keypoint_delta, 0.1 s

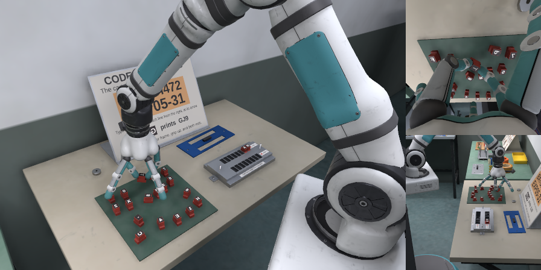R -144 550 614, 0 100 0, 96 0 -28, 85, tips 0 -17 147, 112 -36 129, 11 14 148, -69 95 129, -112 -36 129. Camera 604, 3 55 84, 100 -6 0

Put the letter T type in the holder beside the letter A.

R532481517503501479502499527t500501500i500500500m499499499r500500500l500500500
